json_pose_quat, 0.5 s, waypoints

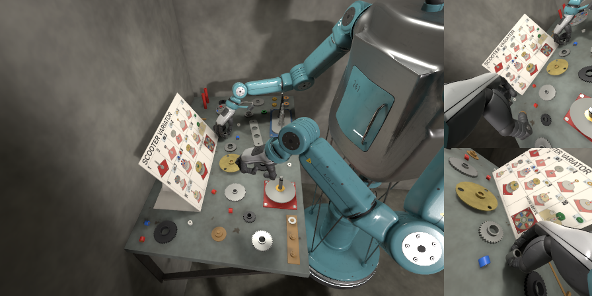R 528 -321 28, 3 2 -100, 89 45 3, 14, tips 14 31 124, 22 60 126, 4 61 125. L 460 118 223, 0 0 -100, -87 50 0, 26, tips 16 -18 107, 16 -75 107, 6 -44 74. Base. Camera 538 545 757, 2 -73 -69, -99 9 -12
{"right": {"position": [0.528, -0.321, 0.028], "rotation": [0.006, 0.522, 0.853, 0.015], "gripper": 0.014, "thumb": [0.014, 0.031, 0.124], "index": [0.022, 0.060, 0.126], "middle": [0.004, 0.061, 0.125]}, "left": {"position": [0.460, 0.118, 0.223], "rotation": [0.002, 0.501, -0.866, -0.001], "gripper": 0.026, "thumb": [0.016, -0.018, 0.107], "index": [0.016, -0.075, 0.107], "middle": [0.006, -0.044, 0.074]}, "base": [0.000, 0.000, 0.000]}

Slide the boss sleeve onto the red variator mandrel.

{"right": {"position": [0.527, -0.320, 0.041], "rotation": [0.006, 0.523, 0.852, 0.015], "gripper": 0.000, "thumb": [0.017, 0.047, 0.120], "index": [0.020, 0.049, 0.122], "middle": [0.004, 0.057, 0.124]}, "left": {"gripper": 0.027}}
